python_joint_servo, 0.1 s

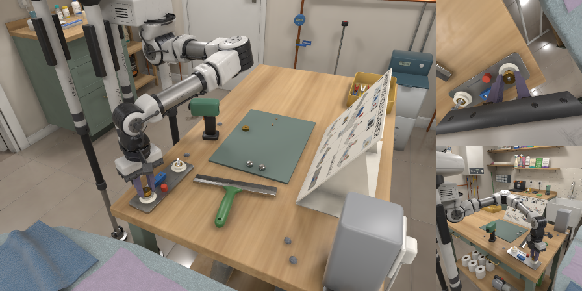R joints 9 99 98 106 84 79 86, 478 -430 48, 0 -1 -100, -33 -94 1, 24. Torso joints 662. Base. Camera 964 -861 628, -41 70 -58, 88 48 -3
arm.servo_j([0.154, 1.722, 1.716, 1.848, 1.466, 1.386, 1.501])
arm.gripper.move(0.024)
torso.move(0.662)
base.move(0.000, 0.000, 0.000)

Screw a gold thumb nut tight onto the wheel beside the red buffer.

arm.servo_j([0.157, 1.709, 1.705, 1.845, 1.475, 1.408, 1.978])
arm.gripper.move(0.000)
